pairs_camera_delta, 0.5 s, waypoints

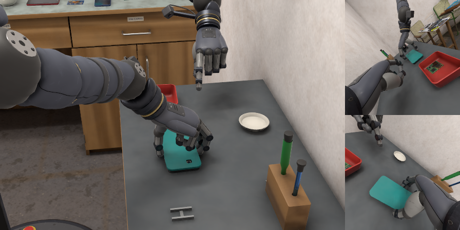R 16 72 957, 0 79 61, 99 -10 14, 68, tips 15 5 124, 24 88 125, 6 88 125, -10 42 56, -22 41 51. L 75 -79 1108, 0 97 24, 0 -24 97, 0, tips 32 -78 94, 29 -110 121, 5 -40 64, -10 -37 59, -22 -38 55. Base. Camera 1489, -1 -83 -56

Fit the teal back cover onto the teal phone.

R: position x=+0 y=+0 z=+0 grip=+12 thumb thumb_x=+0 thumb_y=-6 thumb_z=+0 index index_x=+0 index_y=+7 index_z=+0 middle middle_x=+0 middle_y=+6 middle_z=+0 ring ring_x=+0 ring_y=-1 ring_z=+2 little little_x=+1 little_y=-3 little_z=+3 | L: position x=+0 y=+0 z=+0 thumb thumb_x=+0 thumb_y=+0 thumb_z=+0 index index_x=+0 index_y=+0 index_z=+0 middle middle_x=+0 middle_y=+0 middle_z=+0 ring ring_x=+0 ring_y=+0 ring_z=+0 little little_x=+0 little_y=+0 little_z=+0 | base forward=+0 left=+0 turn_left=+0.0
